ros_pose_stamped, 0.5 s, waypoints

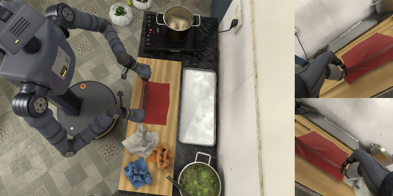R 510 -117 823, 14 12 -98, 99 7 15, 0, tips 14 39 125, 16 52 126, 7 45 63, -10 43 56, -22 42 50. L 508 103 828, 14 -10 -98, -99 0 -15, 0, tips 14 -38 125, 17 -52 126, 6 -45 62, -10 -43 56, -22 -42 51. Base. Camera 577 -389 2007, -4 30 -95, 99 14 1
right_pose: {position: {x: 0.5102, y: -0.1175, z: 0.8228}, orientation: {x: 0.676, y: 0.731, z: 0.090, w: 0.011}}
right_gripper: {position: 0.0000}
right_thumb: {thumb_x: 0.0142, thumb_y: 0.0386, thumb_z: 0.1252}
right_index: {index_x: 0.0164, index_y: 0.0521, index_z: 0.1258}
right_middle: {middle_x: 0.0065, middle_y: 0.0453, middle_z: 0.0625}
right_ring: {ring_x: -0.0101, ring_y: 0.0428, ring_z: 0.0557}
right_little: {little_x: -0.0218, little_y: 0.0418, little_z: 0.0505}
left_pose: {position: {x: 0.5079, y: 0.1034, z: 0.8284}, orientation: {x: -0.701, y: 0.708, z: -0.088, w: 0.015}}
left_gripper: {position: 0.0000}
left_thumb: {thumb_x: 0.0144, thumb_y: -0.0375, thumb_z: 0.1254}
left_index: {index_x: 0.0165, index_y: -0.0516, index_z: 0.1256}
left_middle: {middle_x: 0.0064, middle_y: -0.0451, middle_z: 0.0624}
left_ring: {ring_x: -0.0105, ring_y: -0.0429, ring_z: 0.0558}
left_little: {little_x: -0.0219, little_y: -0.0418, little_z: 0.0507}
base: {forward: 0.0000, left: 0.0000, turn_left: 0.000}

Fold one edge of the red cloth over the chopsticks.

right_pose: {position: {x: 0.5328, y: -0.1167, z: 0.8125}, orientation: {x: 0.681, y: 0.730, z: 0.021, w: -0.053}}
right_thumb: {thumb_x: 0.0156, thumb_y: 0.0533, thumb_z: 0.1202}
right_index: {index_x: 0.0183, index_y: 0.0390, index_z: 0.1210}
right_middle: {middle_x: 0.0066, middle_y: 0.0445, middle_z: 0.0632}
right_ring: {ring_x: -0.0103, ring_y: 0.0431, ring_z: 0.0554}
right_little: {little_x: -0.0214, little_y: 0.0418, little_z: 0.0505}
left_pose: {position: {x: 0.5316, y: 0.1049, z: 0.8161}, orientation: {x: -0.706, y: 0.706, z: -0.023, w: -0.050}}
left_thumb: {thumb_x: 0.0163, thumb_y: -0.0533, thumb_z: 0.1200}
left_index: {index_x: 0.0186, index_y: -0.0389, index_z: 0.1207}
left_middle: {middle_x: 0.0064, middle_y: -0.0452, middle_z: 0.0623}
left_ring: {ring_x: -0.0107, ring_y: -0.0432, ring_z: 0.0557}
left_little: {little_x: -0.0214, little_y: -0.0418, little_z: 0.0506}
base: {forward: -0.0001, left: 0.0000, turn_left: 0.000}
